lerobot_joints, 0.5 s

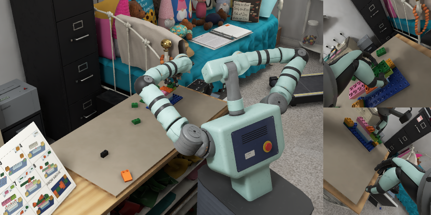R joints 152 95 -105 137 113 -73 74, 463 -181 95, 0 0 -100, 93 37 0, 50, tips 13 8 104, 20 71 106, 5 70 105. L joints 133 42 -87 90 109 -101 136, 623 -5 87, 6 -17 -98, -92 -39 1, 17, tips 17 -18 91, 16 -57 92, 5 -38 52. Torso joints 85. Base. Camera -897 1015 1092, 72 -46 -53, -54 -84 -1
{"right_j1.pos": 152.4, "right_j2.pos": 94.6, "right_j3.pos": -104.8, "right_j4.pos": 136.7, "right_j5.pos": 113.2, "right_j6.pos": -73.3, "right_j7.pos": 74.1, "right_grip.pos": 62, "right_thumb_x.pos": 12.7, "right_thumb_y.pos": 8.0, "right_thumb_z.pos": 104.3, "right_index_x.pos": 19.5, "right_index_y.pos": 70.5, "right_index_z.pos": 105.5, "right_middle_x.pos": 5.2, "right_middle_y.pos": 70.3, "right_middle_z.pos": 105.1, "left_j1.pos": 133.2, "left_j2.pos": 41.8, "left_j3.pos": -87.2, "left_j4.pos": 89.8, "left_j5.pos": 108.9, "left_j6.pos": -100.8, "left_j7.pos": 135.5, "left_grip.pos": 21, "left_thumb_x.pos": 17.0, "left_thumb_y.pos": -18.5, "left_thumb_z.pos": 91.3, "left_index_x.pos": 16.0, "left_index_y.pos": -57.4, "left_index_z.pos": 91.6, "left_middle_x.pos": 5.0, "left_middle_y.pos": -38.2, "left_middle_z.pos": 52.3, "t1.pos": 85.5, "forward.pos": 0.0, "left.pos": 0.0, "turn_left.pos": 0.0}

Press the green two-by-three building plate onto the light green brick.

{"right_j1.pos": 152.7, "right_j2.pos": 94.7, "right_j3.pos": -104.7, "right_j4.pos": 136.8, "right_j5.pos": 113.5, "right_j6.pos": -73.5, "right_j7.pos": 74.1, "right_grip.pos": 62, "right_thumb_x.pos": 12.2, "right_thumb_y.pos": 7.6, "right_thumb_z.pos": 104.1, "right_index_x.pos": 19.5, "right_index_y.pos": 70.6, "right_index_z.pos": 105.4, "right_middle_x.pos": 5.1, "right_middle_y.pos": 71.1, "right_middle_z.pos": 105.0, "left_j1.pos": 131.9, "left_j2.pos": 43.3, "left_j3.pos": -85.2, "left_j4.pos": 90.7, "left_j5.pos": 107.4, "left_j6.pos": -99.0, "left_j7.pos": 130.1, "left_grip.pos": 2, "left_thumb_x.pos": 17.6, "left_thumb_y.pos": -34.0, "left_thumb_z.pos": 85.2, "left_index_x.pos": 17.5, "left_index_y.pos": -41.6, "left_index_z.pos": 83.2, "left_middle_x.pos": 5.1, "left_middle_y.pos": -37.8, "left_middle_z.pos": 52.7, "t1.pos": 85.2, "forward.pos": 0.1, "left.pos": 0.1, "turn_left.pos": 0.0}
